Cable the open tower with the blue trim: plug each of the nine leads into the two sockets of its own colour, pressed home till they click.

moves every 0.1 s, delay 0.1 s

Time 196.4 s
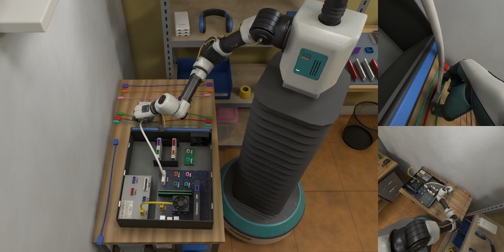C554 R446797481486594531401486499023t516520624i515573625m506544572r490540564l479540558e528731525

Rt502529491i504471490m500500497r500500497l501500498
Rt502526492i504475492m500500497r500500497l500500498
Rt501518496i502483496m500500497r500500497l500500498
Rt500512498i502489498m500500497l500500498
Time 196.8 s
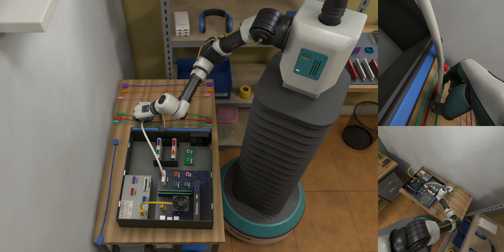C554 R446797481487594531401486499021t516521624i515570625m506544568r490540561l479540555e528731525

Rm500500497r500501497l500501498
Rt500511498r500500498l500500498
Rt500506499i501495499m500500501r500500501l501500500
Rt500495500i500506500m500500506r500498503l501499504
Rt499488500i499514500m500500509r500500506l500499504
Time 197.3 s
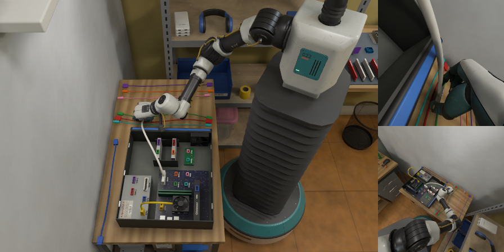C554 R446797481487594531401486499021t516521624i516570625m506544565r490540558l479540553e528731525

Rt499486500i499515500m500500506r500500505
Rt500491500m500500504l500500502
Rt500497500i500503500r500500502
Rm500500501r500500502l500500502
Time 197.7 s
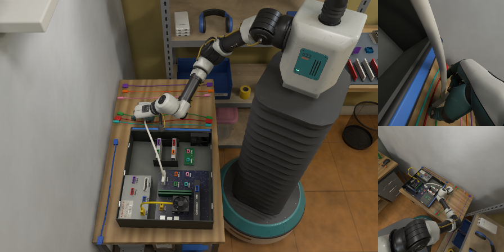C554 R446797481487594531401486499040t515509624i515585625m506544574r490540564l478539557e528731525

hold
hold
Rl501500501
hold
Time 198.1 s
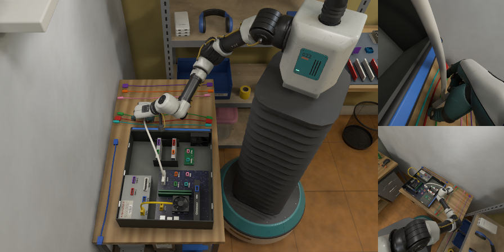C554 R446797481487594531401486499041t515508624i515586625m506543575r490540566l478539559e528731525

hold
R501498499500501501500
R503493500499502504500
R506488501497503508500
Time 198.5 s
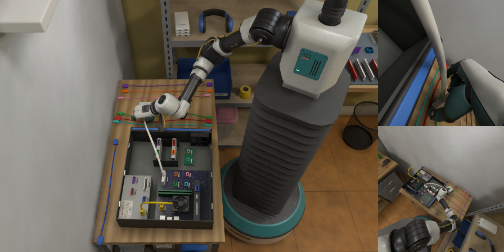C554 R446796481486594531401486499041t515508624i515585625m506543575r490540566l479539559e528731525

R507485502496504510500
R507486502495505510500
R507487502494505512500
R508490503494506514500
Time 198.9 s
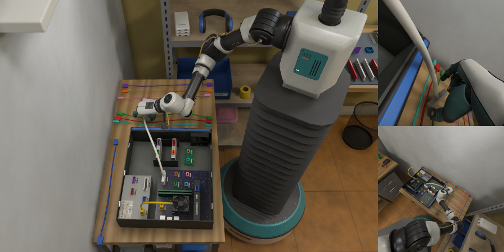C554 R448792481476593527404474506041t515508624i515585625m506543575r490540566l479539559e529729529

R508491502493506515500
R508492502493507516500
R508491502493507515500
R508492502493507515500
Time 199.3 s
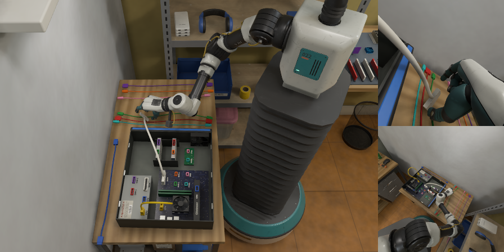C554 R450788483459589521412456517041t515508624i515585625m506543575r490540566l479539559e535731532

R508492502493506515500
R507493502494506515500
R505495501496504509500
hold
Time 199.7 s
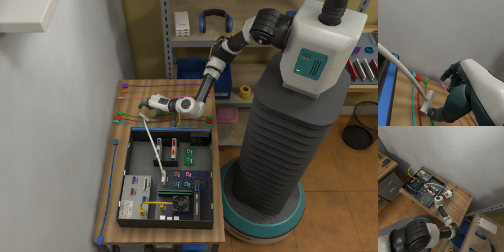C554 R453785484443580517425441530041t515508624i515585625m506543575r490540566l479539559e541734531

hold
R500499499501500500500
hold
hold
R497506500501499500500
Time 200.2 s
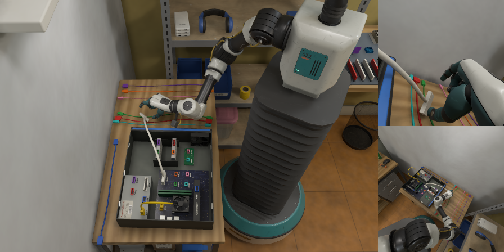C554 R453784484441579517428439532041t515508624i515585625m506543575r490540566l479539559e542735531

R494514502503498499500
R492519503504498499500
R492518502503498499500
R494516501502498500500
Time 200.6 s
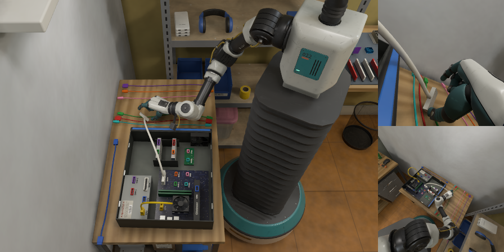C554 R450790485441579518426438528041t515508624i515585625m506543575r490540566l479539559e542736529

R495511500
R497507500
R498504500
hold
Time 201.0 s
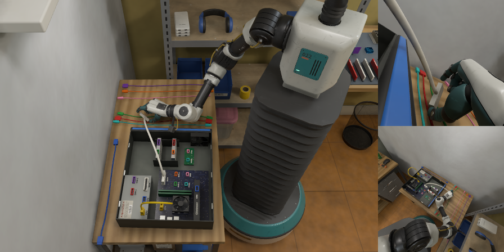C554 R448795486441578518426438526041t515509624i515585625m506543575r490540566l479539559e542738526

hold
hold
R498502501
R497502502501501500500t501498500
